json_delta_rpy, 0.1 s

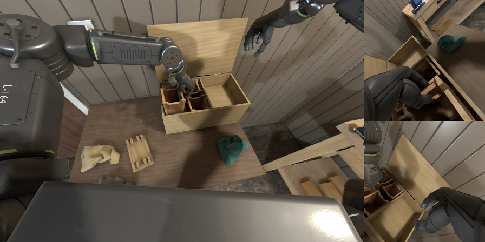R 543 -206 402, 0 0 -100, 92 40 0, 30, tips 13 18 104, 17 61 105, 4 61 105, -11 61 102, -23 63 92. L 505 19 213, -6 27 -96, -27 92 28, 4, tips 13 -28 105, 21 -45 105, 5 -46 105, -8 -36 47, -18 -35 43. Base. Head 3 57. Camera 124 3 612, 54 3 -84, 5 -100 0

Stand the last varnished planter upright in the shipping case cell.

{"left": {"position": {"x": 0.0, "y": -0.6, "z": -8.6}, "grip": 0.00}}
